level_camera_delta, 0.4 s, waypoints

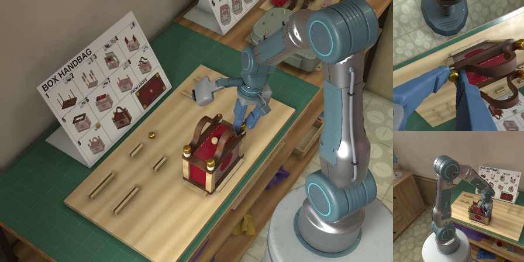R 121 1238 1070, -16 99 -4, -95 -16 -26, 20. Camera 1404, 0 76 65, 100 0 0

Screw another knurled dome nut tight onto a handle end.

R502500508500601501480
